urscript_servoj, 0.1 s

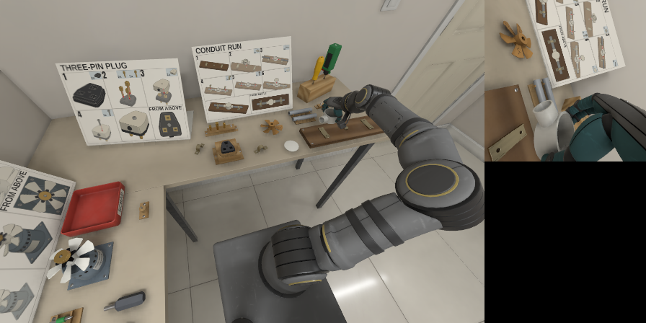R joints -80 -44 -105 92 -30 31 -49, 476 -350 109, 19 -36 -91, 97 24 10, 52, tips 13 9 104, 18 73 106, 4 72 105. Torso joints 463. Base. Head -16 53. Camera 11 138 577, 58 -16 -80, -27 -96 0
servoj([-1.3938, -0.7717, -1.8400, 1.6018, -0.5303, 0.5406, -0.8554])
rq_move(92)
set_thumb([0.013, 0.009, 0.104])
set_index([0.018, 0.073, 0.106])
set_middle([0.004, 0.072, 0.105])
set_torso([0.463])
set_base([0.000, 0.000, 0.0000])
set_head([-0.2718, 0.9234])

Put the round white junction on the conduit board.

servoj([-1.5183, -0.8399, -2.0236, 1.4472, -0.5945, 0.4970, -0.7842])
rq_move(139)
set_thumb([0.013, 0.023, 0.103])
set_index([0.018, 0.068, 0.106])
set_middle([0.004, 0.064, 0.104])
set_base([0.000, 0.000, 0.0001])
set_head([-0.2744, 0.9225])
